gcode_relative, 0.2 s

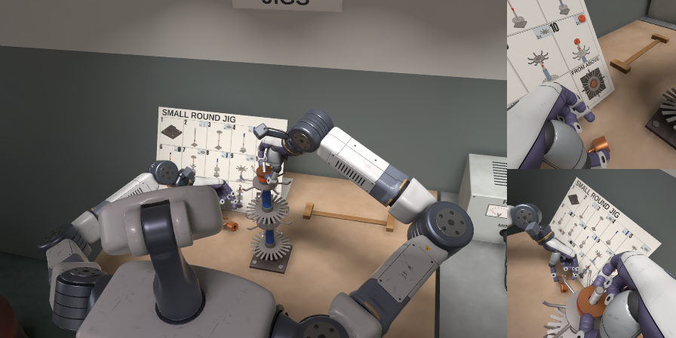R 518 5 306, -19 31 -93, 84 54 1, 22, tips 17 21 107, 17 72 108, 6 45 62, -10 43 56, -22 42 51. L 602 158 73, -24 -51 -82, -90 44 -1, 25, tips 15 -19 124, 15 -75 125, 6 -44 74, -10 -41 66, -21 -39 60. Base. Camera -361 -301 1075, 73 27 -63, 29 -95 -8

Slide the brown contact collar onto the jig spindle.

T1 G91 G1 X0.6 Y-1.8 Z11.8 A0.0 B0.0 C0.0 S31.1
T1 M100 (thumb) -1.3 -3.9 0.6
T1 M100 (index) -0.7 5.8 -0.8
T1 M100 (middle) 0.0 -1.0 5.1
T1 M100 (ring) 0.1 -2.8 2.8
T1 M100 (little) -0.1 -0.7 2.7
T2 G91 G1 X0.0 Y0.0 Z0.0 A0.0 B0.0 C0.0 S25.6
